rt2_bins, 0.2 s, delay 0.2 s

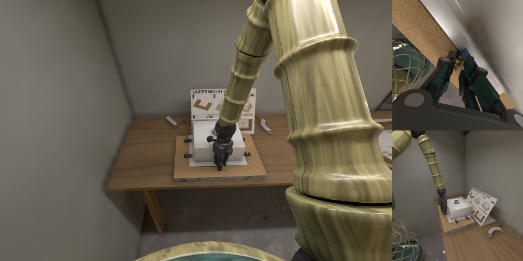R 592 -315 931, 0 0 -100, 32 -95 1, 17. Base. Head -19 41. Camera 130 -28 1609, 71 -24 -66, -32 -95 0

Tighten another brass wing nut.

0 128 128 128 128 128 218 216 128 128 128 128 128
